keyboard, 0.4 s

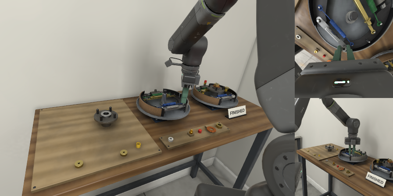R 183 306 654, 0 100 0, 17 0 99, 16. Base. Camera 386, 4 43 90, 100 -9 0

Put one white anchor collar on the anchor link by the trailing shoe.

> f7 l1 x16
